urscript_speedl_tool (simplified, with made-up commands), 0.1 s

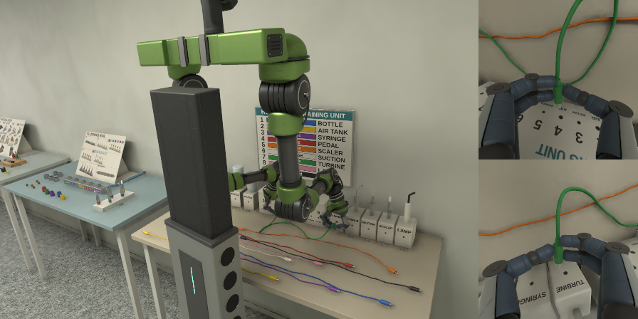R 343 800 1281, -16 98 15, -77 -22 60, 7, tips 0 -13 128, 12 10 130, -12 12 130. L 125 801 1426, 19 98 -9, -85 21 48, 7, tips 0 13 128, 12 -11 130, -12 -11 131. Base. Camera 866, -3 33 94, 100 8 0

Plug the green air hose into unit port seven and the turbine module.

right: speedl(in_tool([-0.010, 0.009, 0.014, -0.04, 0.08, -0.29]), a=5)
right: rq_move(255)
right: set_thumb([0.000, 0.000, 0.000])
right: set_index([0.000, 0.000, 0.000])
right: set_middle([0.000, 0.000, 0.000])
left: speedl(in_tool([-0.012, -0.192, 0.057, 0.04, 0.10, 0.28]), a=5)
left: rq_move(255)
left: set_thumb([0.000, 0.000, 0.000])
left: set_index([0.000, 0.000, 0.000])
left: set_middle([0.000, 0.000, 0.000])
set_base([0.000, 0.000, 0.00])
